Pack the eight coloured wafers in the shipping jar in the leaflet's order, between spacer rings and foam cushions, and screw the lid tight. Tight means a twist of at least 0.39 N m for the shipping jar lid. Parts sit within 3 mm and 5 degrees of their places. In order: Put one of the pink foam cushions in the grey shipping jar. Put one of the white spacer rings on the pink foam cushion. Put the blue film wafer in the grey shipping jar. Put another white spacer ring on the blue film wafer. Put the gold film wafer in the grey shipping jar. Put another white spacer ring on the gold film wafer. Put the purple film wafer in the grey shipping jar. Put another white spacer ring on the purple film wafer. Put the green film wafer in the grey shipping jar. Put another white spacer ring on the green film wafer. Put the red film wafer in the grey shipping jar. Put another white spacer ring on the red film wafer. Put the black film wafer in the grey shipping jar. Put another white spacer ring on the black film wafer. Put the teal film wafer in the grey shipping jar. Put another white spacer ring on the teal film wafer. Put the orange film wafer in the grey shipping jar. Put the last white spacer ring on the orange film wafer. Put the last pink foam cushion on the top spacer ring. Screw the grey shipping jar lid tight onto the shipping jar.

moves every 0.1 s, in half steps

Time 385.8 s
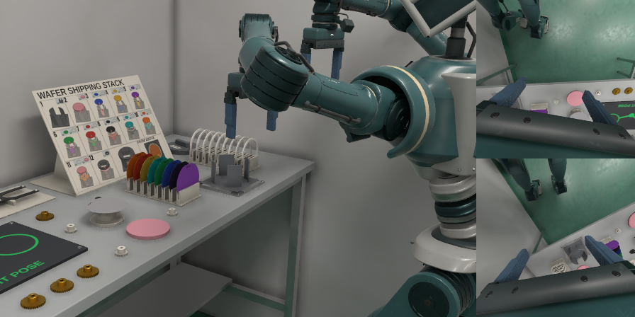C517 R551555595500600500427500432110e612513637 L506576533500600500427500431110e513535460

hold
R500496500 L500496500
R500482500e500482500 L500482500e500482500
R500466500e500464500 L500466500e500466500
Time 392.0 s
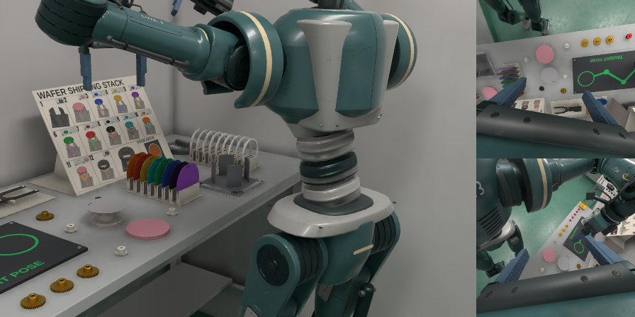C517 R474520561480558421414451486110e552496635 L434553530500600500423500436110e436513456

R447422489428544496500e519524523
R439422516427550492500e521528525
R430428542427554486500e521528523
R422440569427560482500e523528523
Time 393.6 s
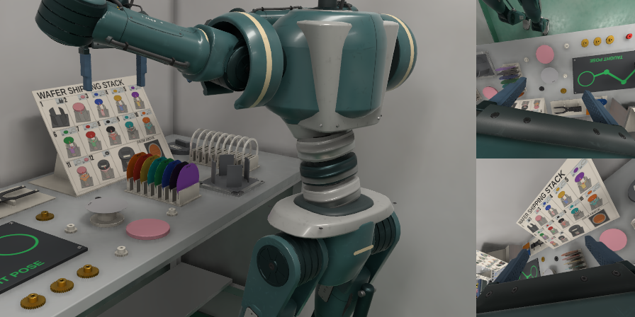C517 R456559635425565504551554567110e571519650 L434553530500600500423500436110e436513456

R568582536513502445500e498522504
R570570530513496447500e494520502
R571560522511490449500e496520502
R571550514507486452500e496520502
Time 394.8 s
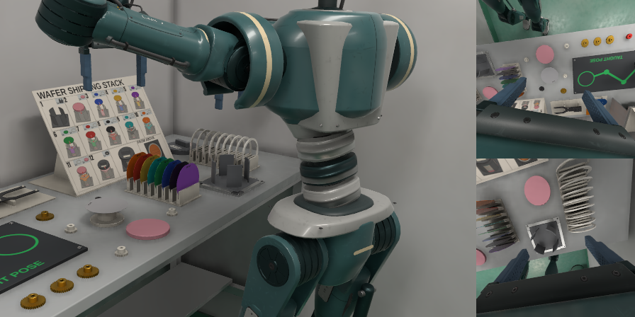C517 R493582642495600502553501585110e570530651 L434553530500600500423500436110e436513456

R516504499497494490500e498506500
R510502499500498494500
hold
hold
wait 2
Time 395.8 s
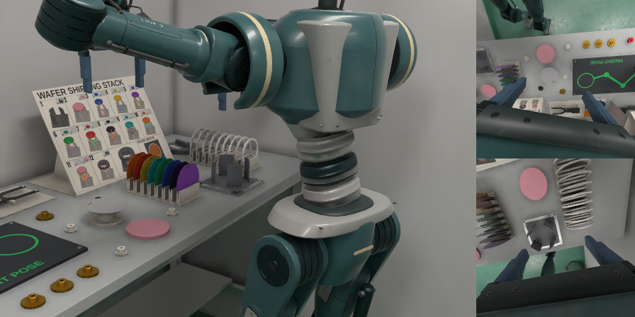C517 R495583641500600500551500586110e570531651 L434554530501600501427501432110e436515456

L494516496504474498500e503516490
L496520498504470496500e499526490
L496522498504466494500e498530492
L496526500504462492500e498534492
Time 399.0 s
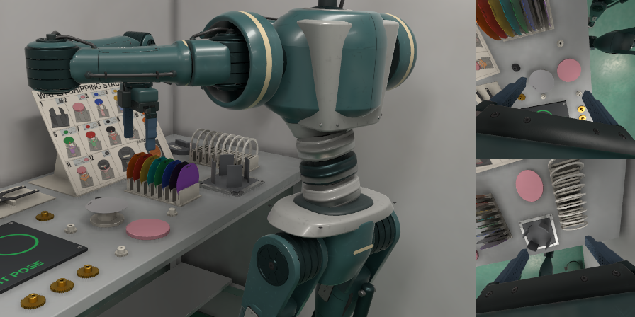C517 R499581647500600500551500586110e574530652 L443591550500600500555500416110e421537478

R551496587 L518602463500524500500
R549500587 L520602463500526500500
R547502581 L520602463500526498500
R542508576 L518600465500524498500e505514488
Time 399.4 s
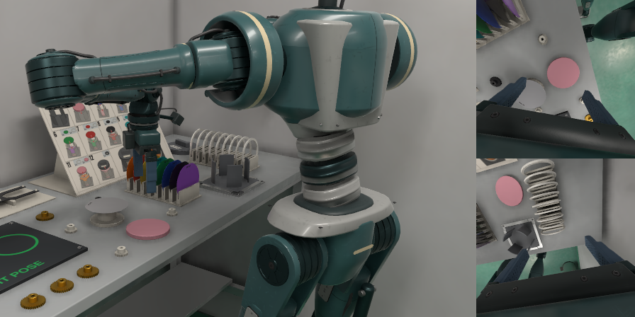C517 R509581666500600500550500587110e583531652 L447613542500600499538499408110e423542472

R536518560 L512592473502522500500
R527528545e518504499 L509578483502518500500
R513524523 L505552490500512500500
R504514508 L500524498
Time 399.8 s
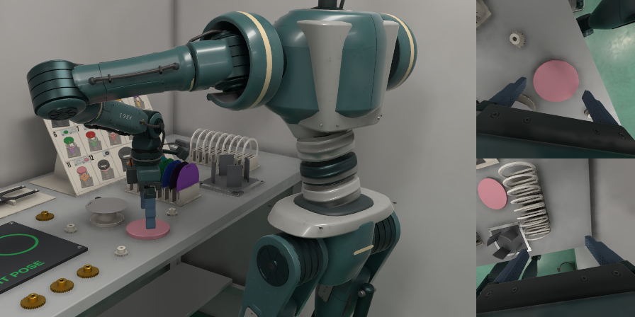C517 R515585676500600500550500587110e587532652 L449629537500600500526500403110e424546473

R500506500
L500500500
hold
hold
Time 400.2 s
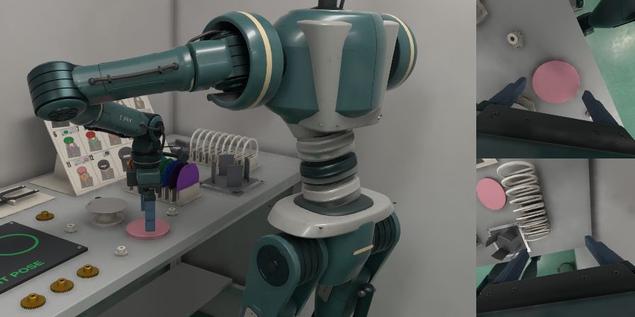C517 R515586676500600500550500587110e587533652 L449631537500600500525500403110e424546473

L500512500
L500524498
L500530498
L500526498
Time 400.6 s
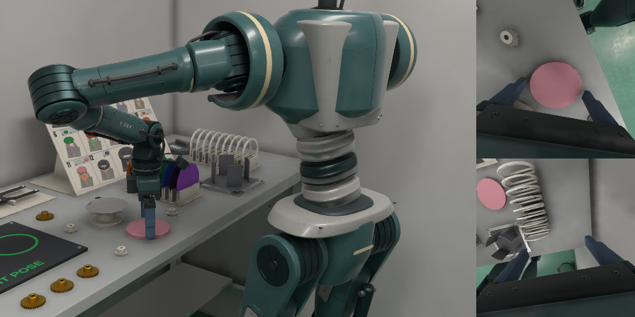C517 R515586676500600500550500587110e587533652 L449636537500600500525500403110e423548474

L500516500
hold
L500500500
hold
L500500500500500500481
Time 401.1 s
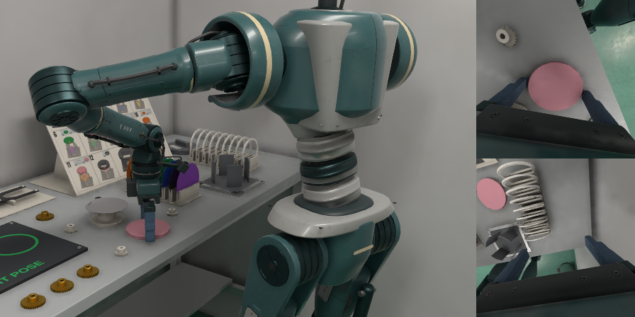C517 R515586676500600500550500587110e587533652 L449637537500600500525500403110e423548475

hold
hold
hold
L500498500
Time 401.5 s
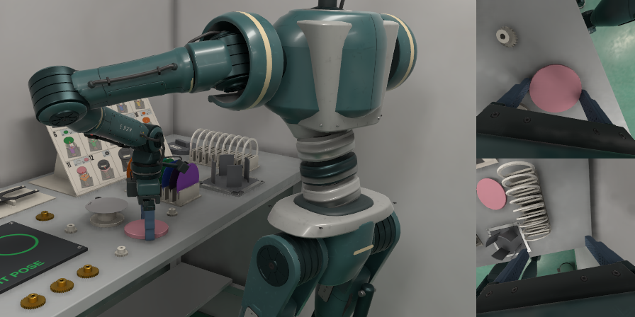C517 R515586676500600500550500587110e587533652 L449637537500600500525500403094e423549475

L500486500
L498468500
L500442500
L500422500
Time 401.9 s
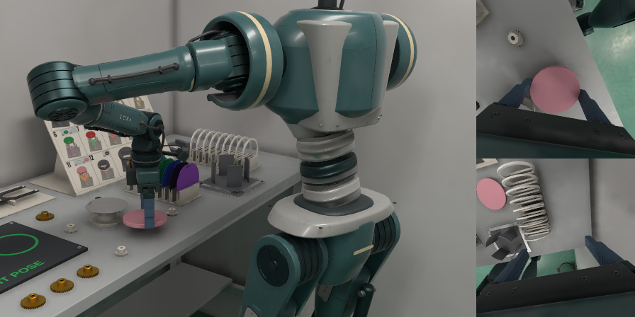C517 R515586676500600500550500587110e587533652 L449630537500600500525500403092e424546473

L500410500
L500408500
L500416500
L500430500
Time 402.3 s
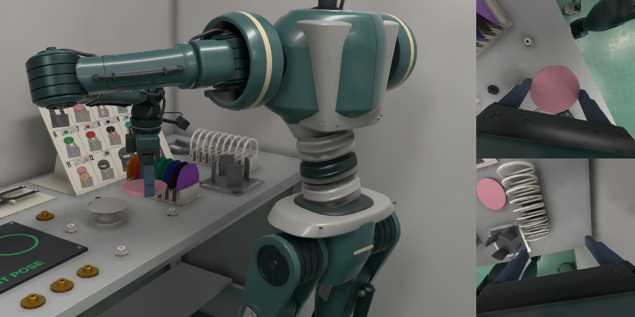C517 R515586676500600500550500587110e587533652 L449609537500600500525500403091e425540468

L498456500
L500482500
L500496500
hold
hold
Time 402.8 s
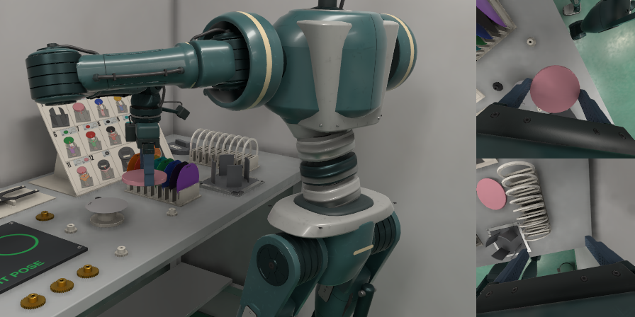C517 R515586676500600500550500587110e587533652 L449605537500600500525500403091e426539467

B503502500
B511508499
B520514499
B522515499
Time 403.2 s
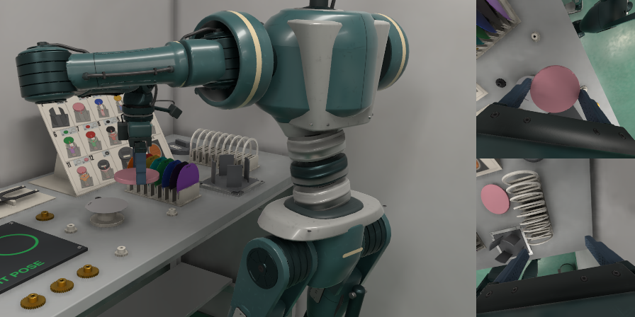C517 R511586677500600500550500586110e582533654 L444605538500600500525500403091e421539468

B514510499
hold
L508496498500502502500
hold
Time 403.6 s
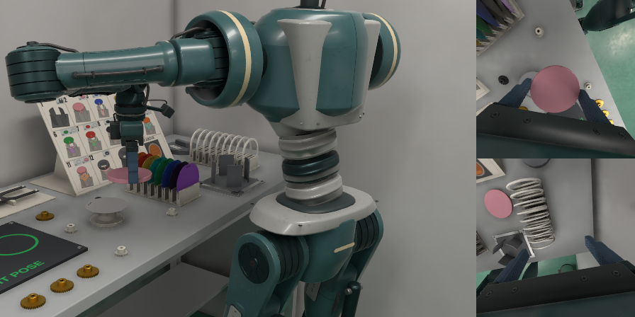C517 R507586678500600500550500586110e578533655 L440605540500600500524500403091e416539470

hold
hold
L500498500
hold
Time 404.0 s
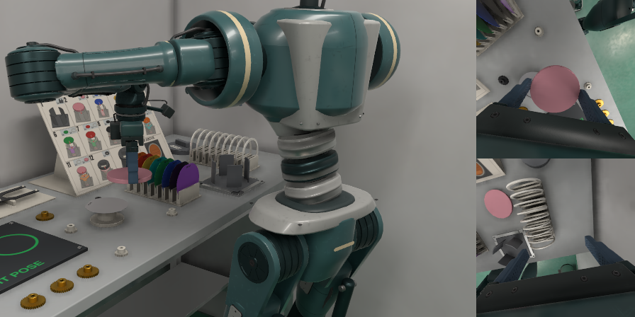C517 R507586678500600500550500586110e578533655 L440605540500600500524500403091e416539470

hold
L509500516500496500500
L524500535500492500500
L539500560500486500500
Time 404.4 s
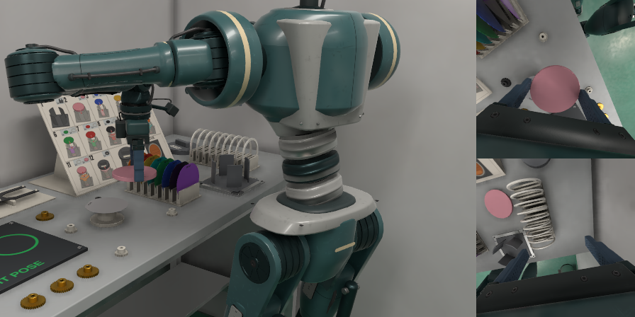C517 R507586678500600500550500586110e578533655 L443605545500600500528500404092e414540475

L553500581500480500500
L559500591500478500500
L561502593500476500500
L561500593500476500500e500516638
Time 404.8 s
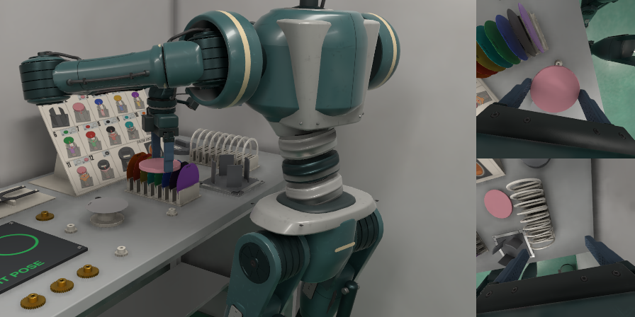C517 R507586678500600500550500586110e578533655 L454605562500600499542500409091e409547502

L561500593500476500500
L562500595502476500500
L564500595502478500500
L561500593502478500500
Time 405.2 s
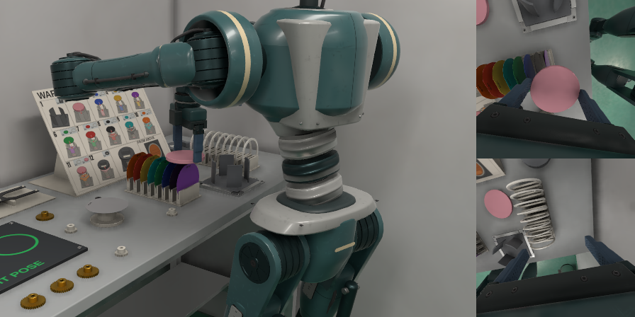C517 R507586678500600500550500586110e578533655 L467605582500600499557500418091e414550530

L561500593502478500500
L561500593502478500500
L562500595500476500500
L560500595500476500500
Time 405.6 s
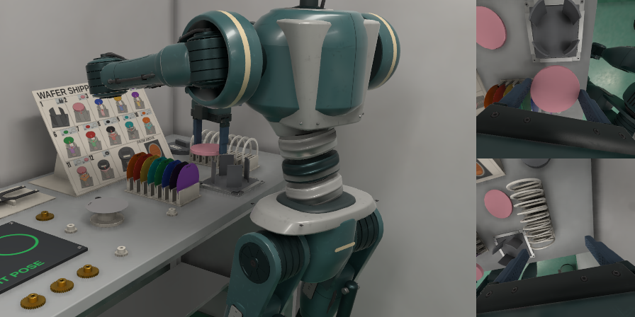C517 R507586678500600500550500586110e578533655 L481605602500600499570500429091e426552551

L559500593502478500500
L557504589502478500500
L553512581502478500500
L537532558502480500500
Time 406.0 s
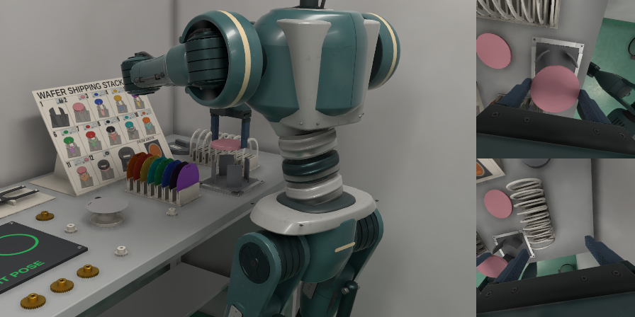C517 R507586678500600500550500586110e578533655 L494607622500600499582500443091e442552566

L518548531502482500500
L503542512
L498522504502496500500
L498508502502498500500
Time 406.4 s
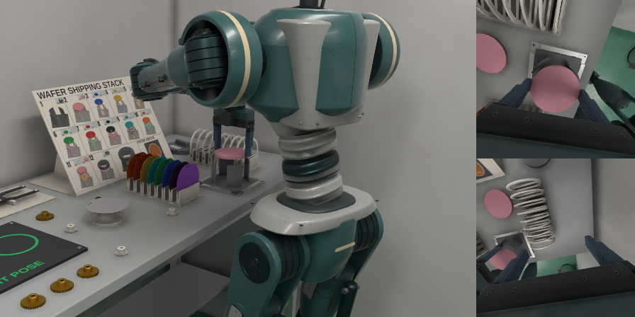C517 R507586678500600500550500586110e578533655 L495614625500600500586500449091e447556568

hold
hold
hold
L498502500500498498500
L496506502500496498500
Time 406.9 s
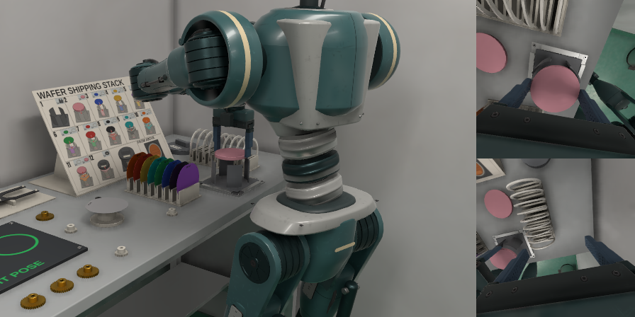C517 R507586678500600500550500586110e578533655 L495615625500600500587500450091e447556568

L496514502
L500522502
L502536500
L502550500
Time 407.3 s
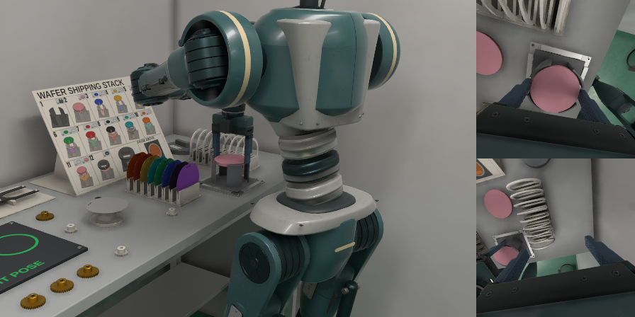C517 R507586678500600500550500586110e578533655 L495621625500600500587499451091e447558568

L500564500
L500566502
L500552502
L500532500
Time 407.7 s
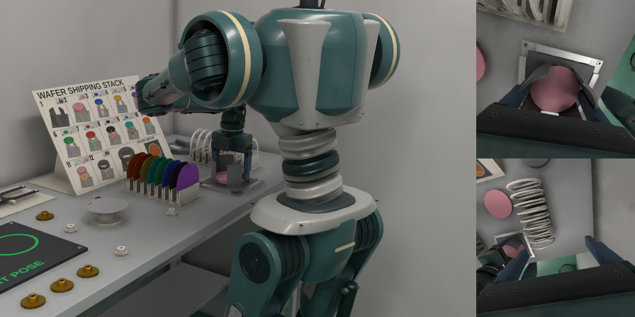C517 R507586678500600500550500586110e578533655 L495632625500600500587499450091e450564567

L500514500
hold
hold
L500500500500500500518
hold
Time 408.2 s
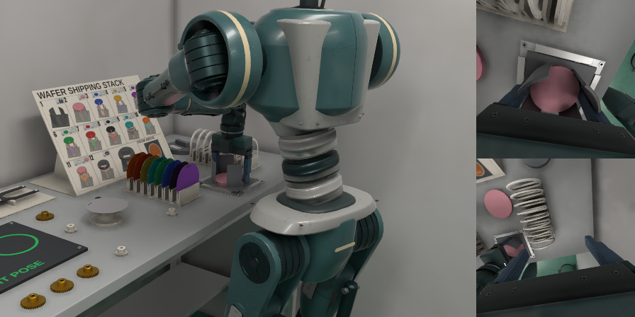C517 R507586678500600500550500586110e578533655 L495634625500600500587500450094e450565567

hold
hold
hold
hold
L500492500
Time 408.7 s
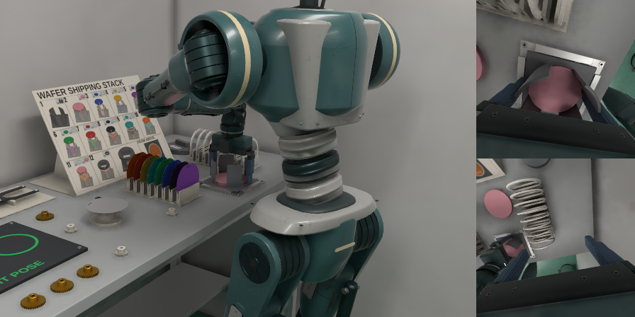C517 R507586678500600500550500586110e578533655 L495634625500600500587500450110e450565567

L500476500
L500454500
L500430500
R500502498502500504500 L500416500
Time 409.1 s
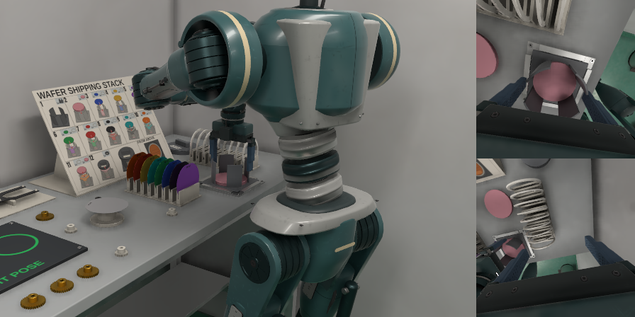C517 R507586678500600500550500586110e578533655 L495622625500600500587500450110e448560567

R502508494504500508500 L498412500
R503514488509500516500 L489422483
R503520480516500527500 L469436456
R504524474518500533500 L452452433
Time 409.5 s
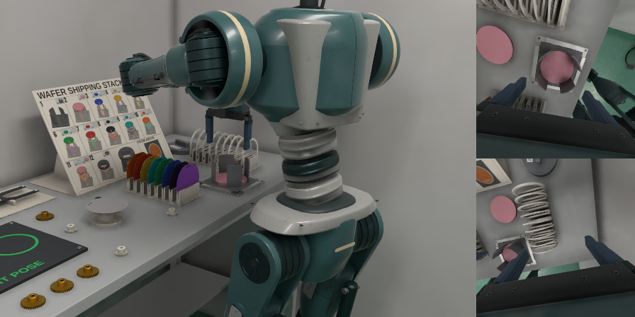C517 R507589676488599507551500586110e587535654 L492608621501600500587500451110e441553566

R504526472518500535500 L443466421
R503524474518500533500 L445474421
R503520478518500529500 L452480429498500502500
R503514484513498523500 L463486448
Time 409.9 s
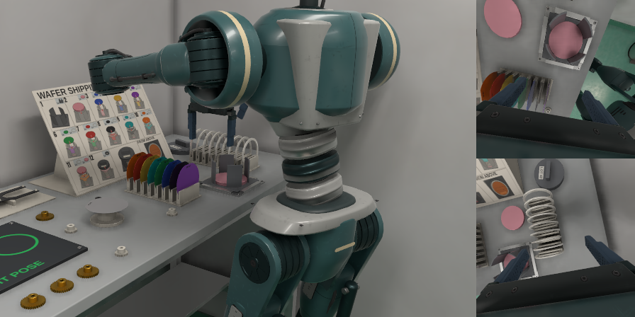C517 R508594670464591522550499586110e601539650 L480601604500600501587501451110e427550553

R501508490507498514500 L478494471
R500504496 L491498488
hold
hold
hold
